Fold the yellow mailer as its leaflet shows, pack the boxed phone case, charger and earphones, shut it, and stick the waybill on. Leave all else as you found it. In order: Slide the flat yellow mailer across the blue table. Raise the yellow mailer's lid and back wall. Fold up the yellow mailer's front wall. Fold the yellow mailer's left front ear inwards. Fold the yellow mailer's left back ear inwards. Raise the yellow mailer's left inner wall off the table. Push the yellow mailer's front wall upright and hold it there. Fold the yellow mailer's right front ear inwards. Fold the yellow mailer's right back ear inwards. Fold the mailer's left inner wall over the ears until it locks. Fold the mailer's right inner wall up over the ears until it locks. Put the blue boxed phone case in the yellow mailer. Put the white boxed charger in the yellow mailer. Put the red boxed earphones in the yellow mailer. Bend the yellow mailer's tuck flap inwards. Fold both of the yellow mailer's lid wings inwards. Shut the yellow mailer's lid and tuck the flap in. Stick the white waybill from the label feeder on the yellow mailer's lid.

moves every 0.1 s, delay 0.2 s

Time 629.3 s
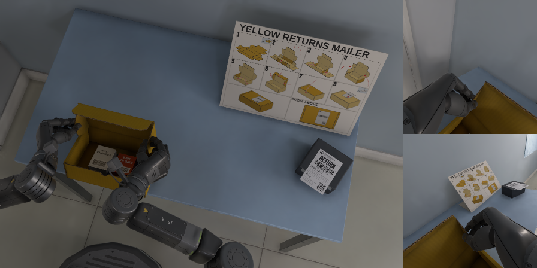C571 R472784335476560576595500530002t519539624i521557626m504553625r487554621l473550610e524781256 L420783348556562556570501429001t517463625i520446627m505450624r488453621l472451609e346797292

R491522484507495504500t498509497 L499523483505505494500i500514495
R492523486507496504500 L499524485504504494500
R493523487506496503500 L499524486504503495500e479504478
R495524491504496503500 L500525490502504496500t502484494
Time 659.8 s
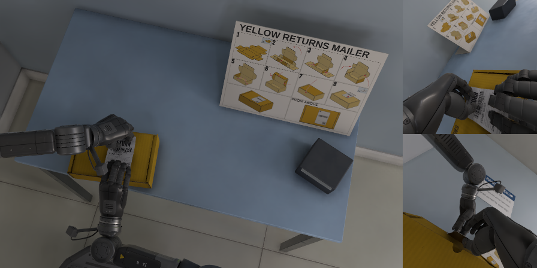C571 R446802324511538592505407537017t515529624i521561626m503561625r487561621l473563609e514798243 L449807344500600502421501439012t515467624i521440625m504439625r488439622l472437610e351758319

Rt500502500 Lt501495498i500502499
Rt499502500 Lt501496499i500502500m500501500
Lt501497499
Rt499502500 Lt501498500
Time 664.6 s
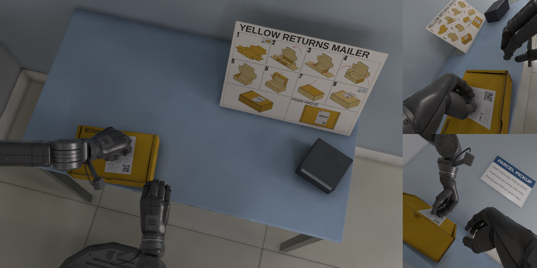C571 R474801309502564576501424564013t515533625i521561626m503561625r487561621l473563609e542773224 L448807335500600502421501439012t515467624i521440625m504440625r488439622l472437610e349759318

R545500522485496500500 L498501500
R541499523486496500500 L498495497t500499500
R525497515492497501500 L497494483i500498501
R508497504497499501500 L495497470500500499500i500499500
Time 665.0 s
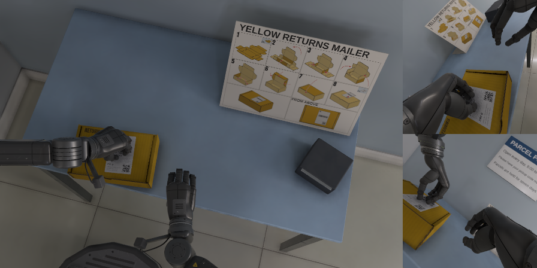C571 R492802316499578563496437578013t515533625i521561626m503561625r487561621l473563609e549757217 L448807335500600500421500438012t515467624i521440625m504439625r488439622l472437610e349759318

L496506474i500501500
L498511489i500501500
L499509498
hold
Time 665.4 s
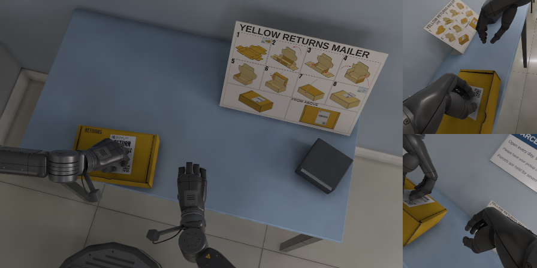C571 R496801318497581559496441581013t515533625i521561626m503561625r487561621l473563609e550752215 L447807326501600500421501438012t515467624i521439625m504440625r488439622l472437610e348761317

hold
R499500501
hold
Li501499500
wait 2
Lm499499501
hold
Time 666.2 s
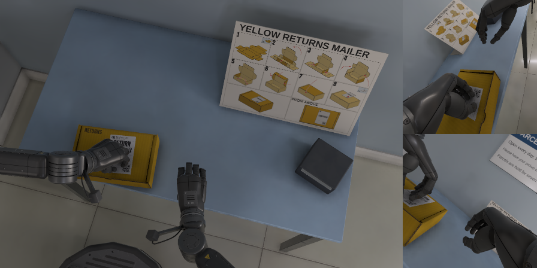C571 R496801318497581559496441581013t515533625i521561626m503561625r487561621l473563609e550752216 L447807326501600500421501438012t515467624i521440625m504440625r488439622l472437610e348761317

R499499501 Li500499500
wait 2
Rt500495500i500505500m501505501r500506500l499505500 L498498500t501507500i500493500m500492501r500494500l500494500
Rt500489500i500511500m501511501r500510500l500510500 L495488500t501514499i499485500m500487500r500491499l501491500e497490503
Rt500484500i500515500m500515501r500516500l499515500 L482478501501498499500t500518500i499483500m501480500r500485500l501488500
R498498499t500484500i500515500m500515500l500515500 L465474501503495498500t500515500i500486500r500489500l500487500
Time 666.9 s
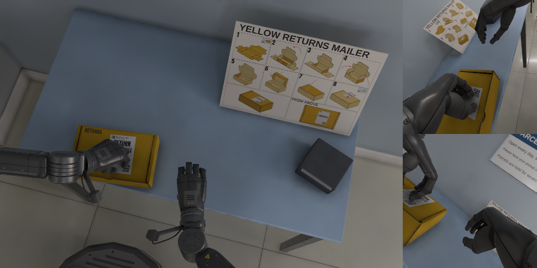C571 R496801318497581559496441581017t515531625i521563626m504563625r487563621l473565609e550752216 L447807326500600500421500438018t515469624i521436625m503436626r488437622l472435610e348761317

Rr500511500l500511500 L454476500503494497500m501492500r500489500l500488499
L451481499503494497500m500498500
Rr500503500 L451486499503494497500t500501500
R500500500 L452490499502495498500l500499500e452488477
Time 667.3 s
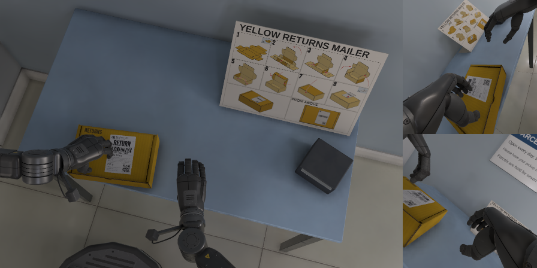C571 R496801318497581559496441581049t515515625i521578626m504579626r487578621l472581609e550753216 L435798327503600503425504434051t515486624i521420625m504419625r488423622l472421610e336756315

L450493498502495498500
L450495497502494497500
L450497497503494497500
L450498498503494498500
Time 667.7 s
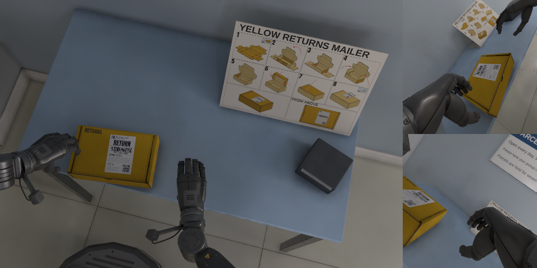C571 R496801318497581559496441581052t515513625i521580626m504580626r487581621l473583609e550752216 L411793326507599508432511428052t515487624i521420625m504419625r488420622l473417609e314752305

L449501497502494498500
L453501497502495498500
L470500498502497499500
hold
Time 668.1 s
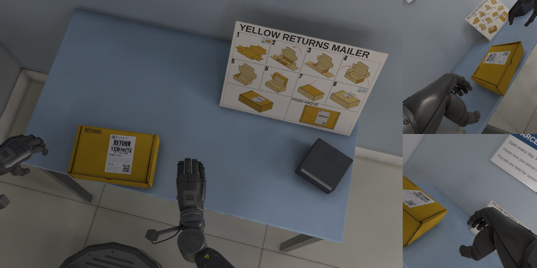C571 R496801318497581559496441581052t515513625i521580626m504580626r487581621l473583609e550752216 L390793325510599513439516422052t515487624i521420625m504419625r488420622l473417609e295747286

hold
hold
hold
hold
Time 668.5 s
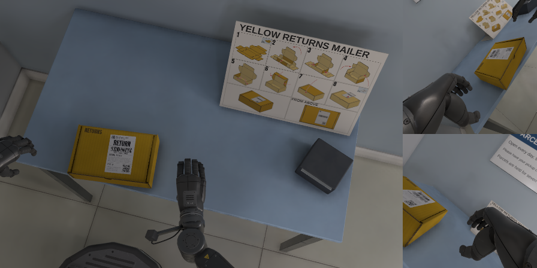C571 R496801318497581559496441581052t515513625i521580626m504580626r487581621l473583609e550752216 L385793325511598514440518422052t515487624i521420625m504419625r488420622l473417609e289743278

L500500501
hold
L501500501
hold
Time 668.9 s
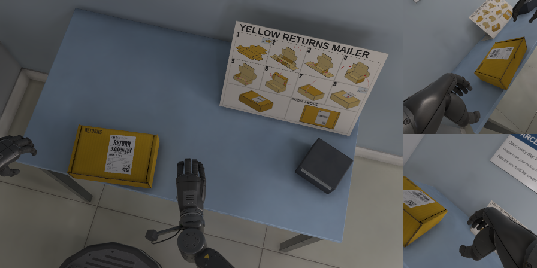C571 R496801318497581559496441581052t515513625i521580626m504580626r487581621l473583609e550752216 L385793325510598514441518422052t515487624i521420625m504419625r488420622l473417609e289744278

hold
hold
hold
hold
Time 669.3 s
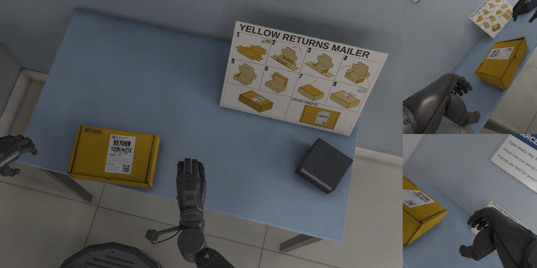C571 R496801318497581559496441581052t515513625i521580626m504580626r487581621l473583609e550753216 L386793326510598514440518422052t515487624i521420625m504419625r488420622l473417609e290744279

hold
hold
hold
hold
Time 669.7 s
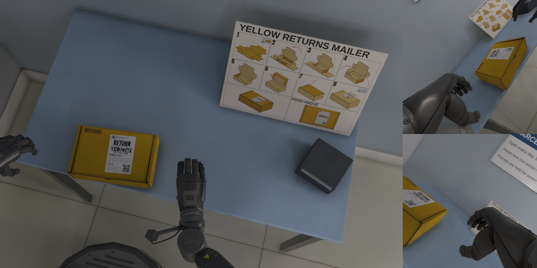C571 R496801318497581559496441581052t515513625i521580626m504580626r487581621l473583609e550753216 L386793326510598514440518422052t515487624i521420625m504419625r488420622l473417609e290744279

hold
hold
hold
hold
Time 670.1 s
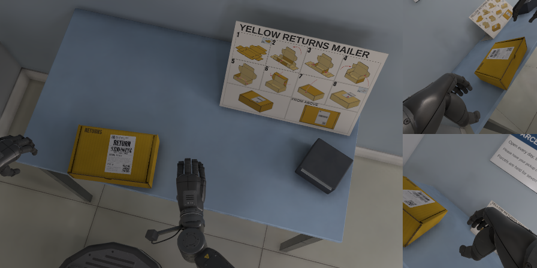C571 R496801318497581559496441581052t515513625i521580626m504580626r487581621l473583609e550753216 L386793326510598514440518422052t515487624i521420625m504419625r488420622l473417609e290744279

done
